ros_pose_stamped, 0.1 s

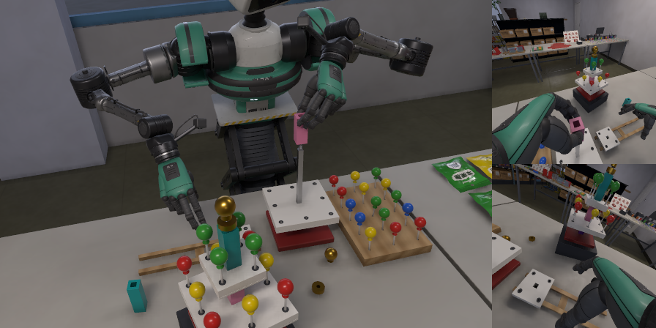R 517 -267 141, 1 26 -97, 100 -1 0, 96, tips 15 -9 124, 23 101 126, 6 103 125, -9 41 66, -22 39 59. L 506 -2 338, -2 -56 -83, -100 4 0, 21, tips 15 -29 124, 23 -64 125, 5 -65 125, -10 -43 56, -22 -41 51. Base. Camera 1254 -273 754, -82 15 -56, 21 98 -6
right_pose: {position: {x: 0.5167, y: -0.2670, z: 0.1411}, orientation: {x: -0.704, y: -0.698, z: -0.094, w: 0.090}}
right_gripper: {position: 0.0960}
right_thumb: {thumb_x: 0.0150, thumb_y: -0.0095, thumb_z: 0.1238}
right_index: {index_x: 0.0232, index_y: 0.1015, index_z: 0.1257}
right_middle: {middle_x: 0.0060, middle_y: 0.1027, middle_z: 0.1254}
right_ring: {ring_x: -0.0095, ring_y: 0.0406, ring_z: 0.0663}
right_little: {little_x: -0.0216, little_y: 0.0395, little_z: 0.0592}
left_pose: {position: {x: 0.5060, y: -0.0023, z: 0.3381}, orientation: {x: 0.663, y: -0.690, z: 0.201, w: 0.210}}
left_gripper: {position: 0.0206}
left_thumb: {thumb_x: 0.0148, thumb_y: -0.0287, thumb_z: 0.1242}
left_index: {index_x: 0.0233, index_y: -0.0640, index_z: 0.1253}
left_middle: {middle_x: 0.0055, middle_y: -0.0645, middle_z: 0.1248}
left_ring: {ring_x: -0.0103, ring_y: -0.0430, ring_z: 0.0558}
left_little: {little_x: -0.0219, little_y: -0.0411, little_z: 0.0510}
base: {forward: 0.0000, left: 0.0000, turn_left: 0.000}

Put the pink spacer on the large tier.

right_pose: {position: {x: 0.5163, y: -0.2669, z: 0.1414}, orientation: {x: -0.704, y: -0.698, z: -0.094, w: 0.090}}
right_thumb: {thumb_x: 0.0150, thumb_y: -0.0086, thumb_z: 0.1240}
right_index: {index_x: 0.0234, index_y: 0.1028, index_z: 0.1252}
right_middle: {middle_x: 0.0060, middle_y: 0.1024, middle_z: 0.1254}
right_ring: {ring_x: -0.0095, ring_y: 0.0406, ring_z: 0.0664}
right_little: {little_x: -0.0215, little_y: 0.0395, little_z: 0.0593}
left_pose: {position: {x: 0.5063, y: -0.0023, z: 0.3227}, orientation: {x: 0.662, y: -0.691, z: 0.201, w: 0.210}}
left_gripper: {position: 0.0057}
left_thumb: {thumb_x: 0.0170, thumb_y: -0.0498, thumb_z: 0.1170}
left_index: {index_x: 0.0218, index_y: -0.0525, index_z: 0.1215}
left_middle: {middle_x: 0.0053, middle_y: -0.0550, middle_z: 0.1210}
left_ring: {ring_x: -0.0105, ring_y: -0.0433, ring_z: 0.0556}
left_little: {little_x: -0.0213, little_y: -0.0407, little_z: 0.0514}
